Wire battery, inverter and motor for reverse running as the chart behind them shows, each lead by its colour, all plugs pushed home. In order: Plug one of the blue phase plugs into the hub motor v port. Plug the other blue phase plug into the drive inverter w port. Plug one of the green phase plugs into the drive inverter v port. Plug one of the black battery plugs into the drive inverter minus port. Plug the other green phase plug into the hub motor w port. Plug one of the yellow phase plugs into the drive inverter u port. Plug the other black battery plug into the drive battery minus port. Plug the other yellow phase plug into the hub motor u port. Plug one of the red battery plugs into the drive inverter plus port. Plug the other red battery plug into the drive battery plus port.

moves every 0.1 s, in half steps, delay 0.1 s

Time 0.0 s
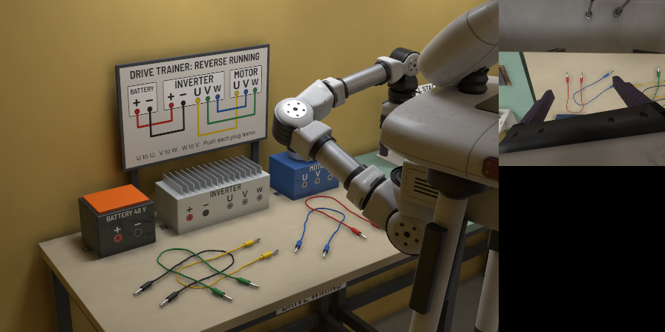C523 R599656651500600500433500426110e526622603

hold
B503502494
B510506480
B519512463
B526516449
B529518443
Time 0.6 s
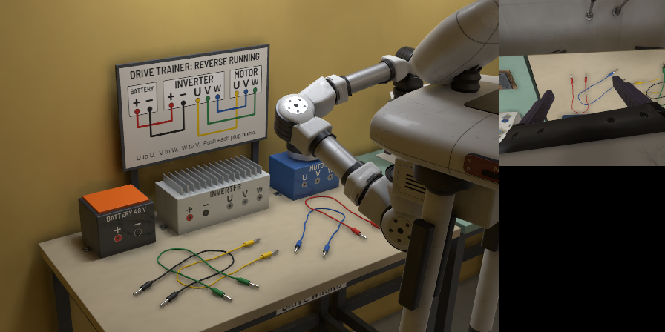C523 R606656655500600500426500433110e528622614

B527517446
B522513457
B513508473
hold
hold
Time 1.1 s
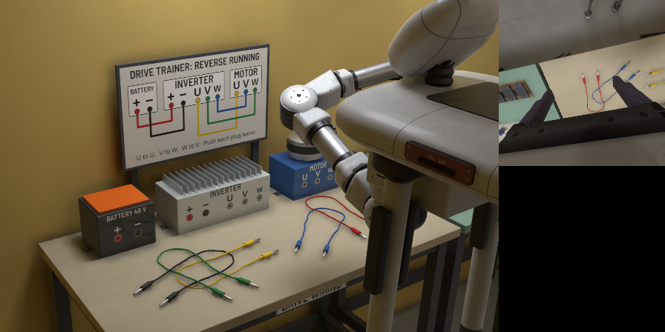C523 R614656660500600500418500443110e532622629

hold
hold
hold
hold
hold
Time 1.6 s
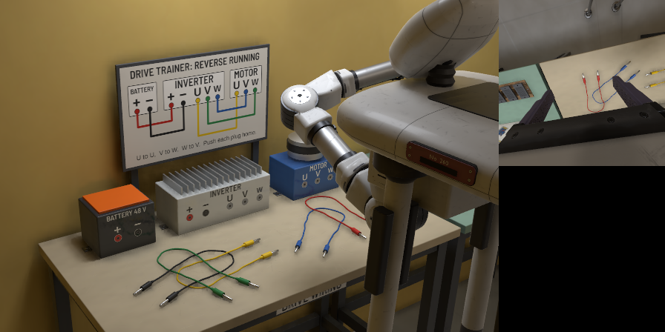C523 R614656660500600500418500443110e532622629

R489508500498504499460
R473520502494508498460
R449536502492516494460
R429552504488524493500e438544471
R409566505485530494460e431540458
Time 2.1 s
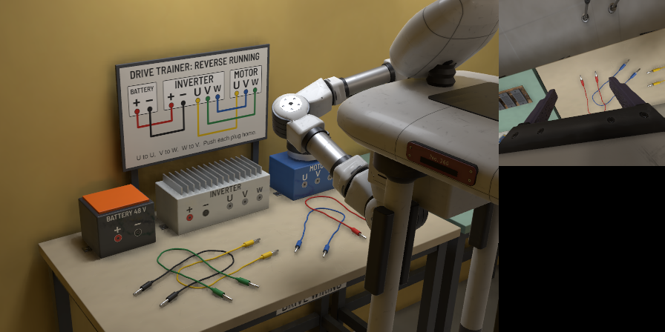C523 R607661660503600495413500450090e527627628

R398574504482534492460e433530448
R395576505479534493462e440524446
R395576505481534494500e454520454
R393576506480536496500e466510462
R393578506479536498500e474508469
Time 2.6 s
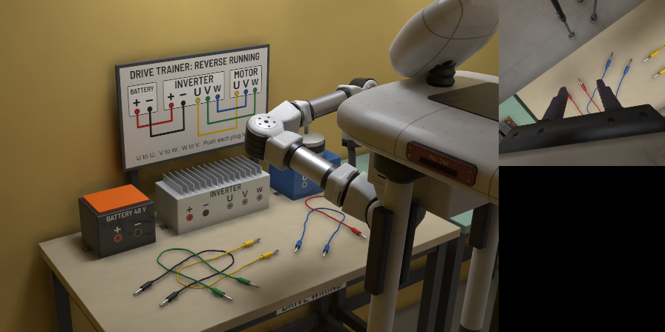C523 R579681661505597477402500479047e511635615

R393578506480536500500e484504480
R393578506480536500500e491514492
R395576507480536502500e496518500
R401572508481534503500e503508508
R416562508485530504500e505504509
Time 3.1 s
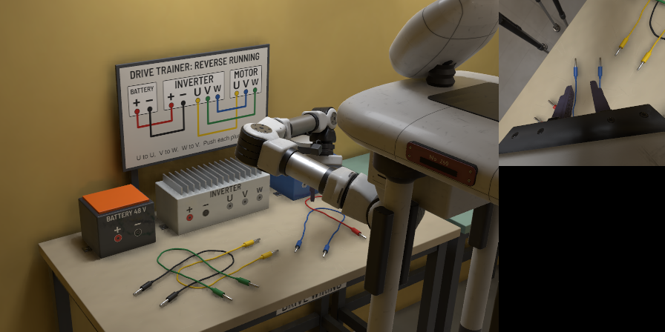C523 R550702663495591458401501512032e506639610

R434548507490524504500e504512510
R457532503492516503500e501516507
R475518502495510502500
R488508502
hold
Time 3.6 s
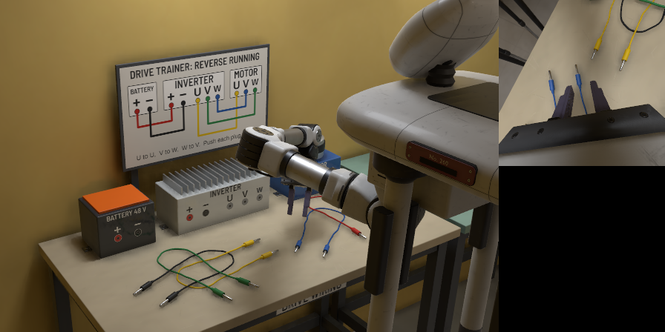C523 R537712664486586452404501528032e507642612

hold
R505518493
R510540487502500501500
R513558479
R513566475
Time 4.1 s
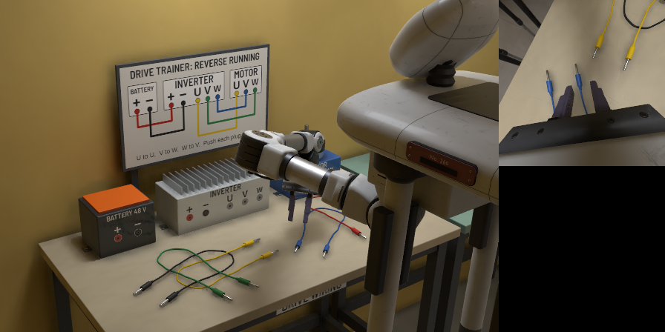C523 R538720661486587452404500528032e506645612

R506562476500502500500
R500548480
R499532487
R499520491
hold
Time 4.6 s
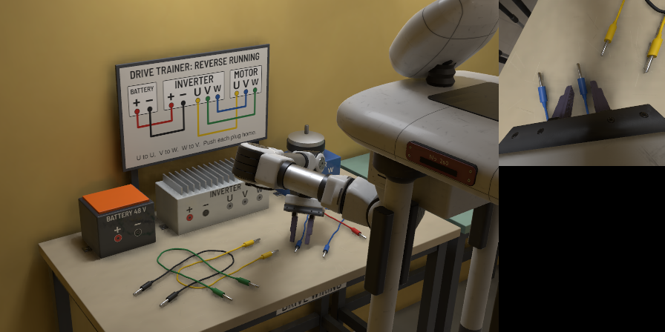C523 R539731657485587452404500529032e504651610

hold
R500500500500500500468
hold
hold
hold
hold
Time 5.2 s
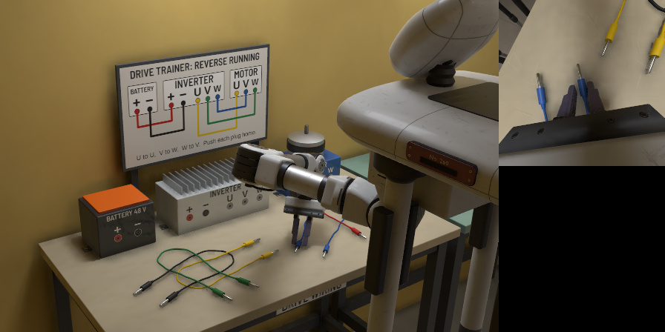C523 R539732657485587452404499529013e504651610

hold
hold
hold
R499482502
R501460503500496500500
R504436506500486500500
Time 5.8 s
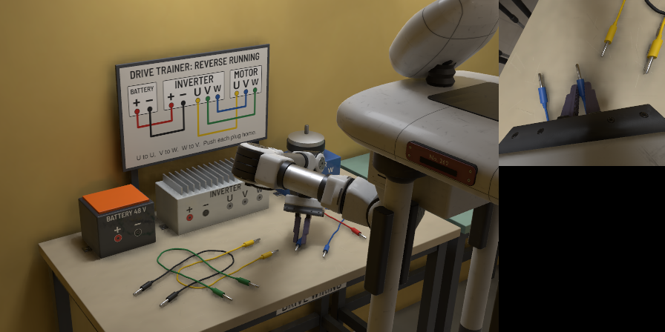C523 R539728657486587452404499528012e504649610

R508422512500472500500
R512424523499456502500
R517440531499442502500
R522462535498432499500
R523482538500430500500e503498503
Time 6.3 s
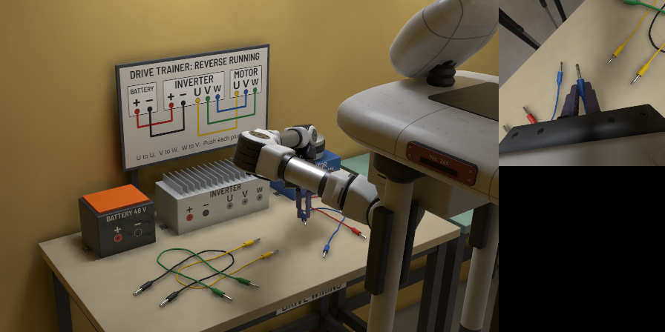C523 R543711663507587451401499484012e505644610

R522494540500430500500
R523498543500428500500
R523500543501428498500
R523500543502428501500
R523500543500428500500e490496483
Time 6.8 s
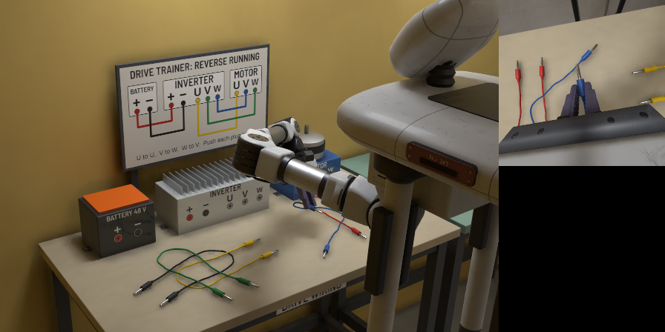C523 R548710674534587463427499431012e504645609

R523500543500430500500
R521502544500430500500
R521500544502428501500
R520500545502428501500
R521500544502430501500e494476482
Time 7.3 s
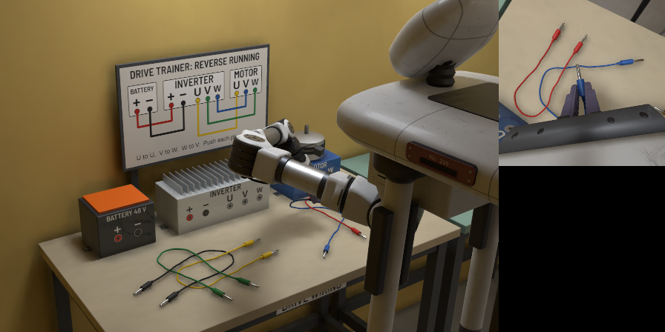C523 R554710687549587495492499400012e502643604

R519500543501430498500e498466484
R518500545501428498500
R516500544500428500500
R516500544501430503500
R516500544501430503500e527446514
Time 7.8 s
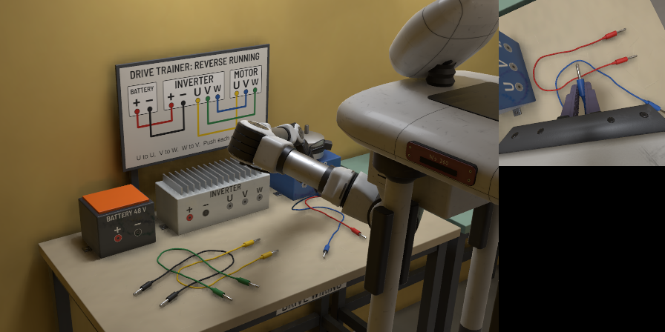C523 R558710698544587524549499413012e503634602

R515500541500428500500e527460518
R515500541500430500500e531462524
R513500540500432500500e539462532
R514500539500432500500e544470540
R514500539500430500500e540488543
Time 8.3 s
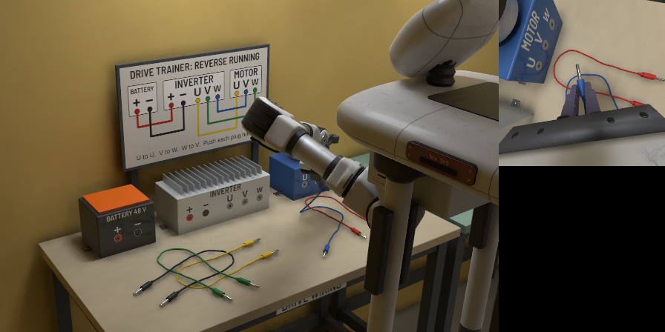C523 R562710709521587545592499460012e511623608

R513500540499428502500e532514548
R512498542499428502500e526538552
R511500541502428501500e528554557
R508504536502428501500e538546558
R505516535499436502500
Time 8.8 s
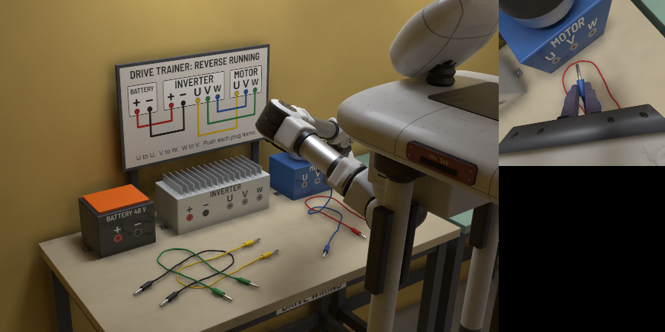C523 R565710720489587549597499524012e519628621

R501530533499446502500
R494542530500462500500
R490546524500478500500
R490536518
R496522509
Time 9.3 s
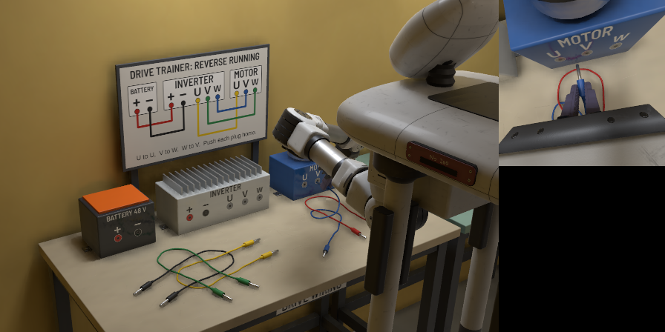C523 R564719728472587541582500557012e530637634

R498512504
hold
hold
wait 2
R503498503
R508498508
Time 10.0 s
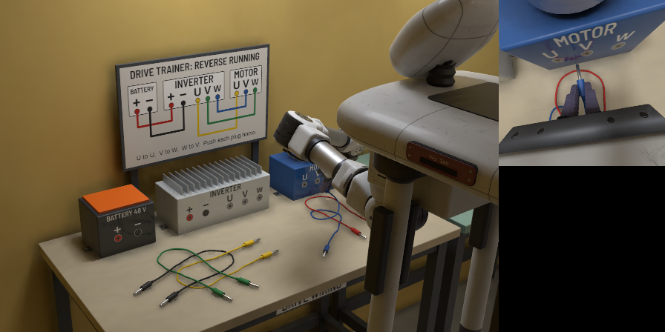C523 R564721729472587541582499557012e531640635

R509498510
R507498509
R505498509
R508498508
R508498508
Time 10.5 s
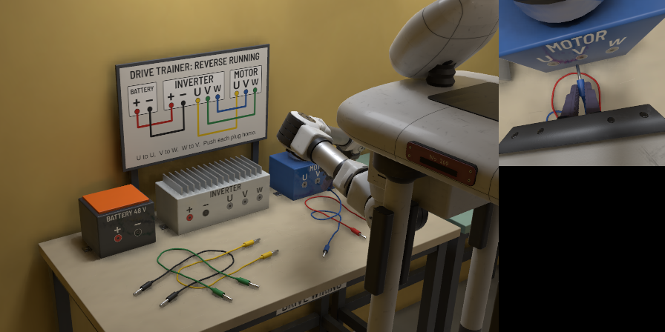C523 R566720731472587541582499557012e533640637

R508498508
R507498509
R504500510
R498500510
R494500508
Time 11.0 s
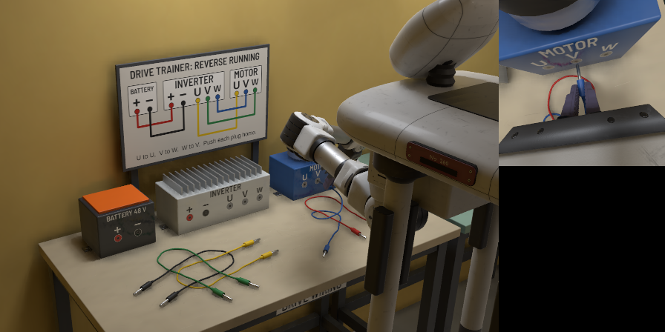C523 R567720734472587541582499557012e535641638

R493500510
R493500510
R493500510
R493500510
R493500510
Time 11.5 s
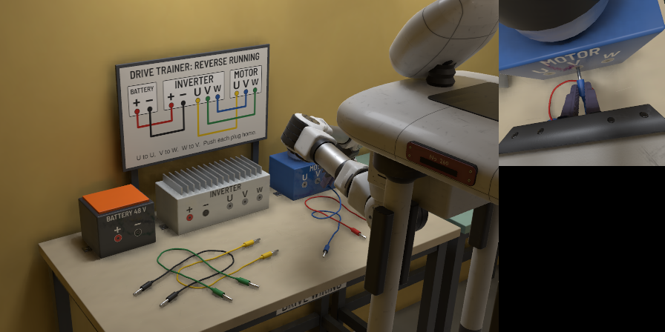C523 R566720736472587541582499557012e536642639

R493500510
R493500510
R492500514502500501500
R492500514
R493500512
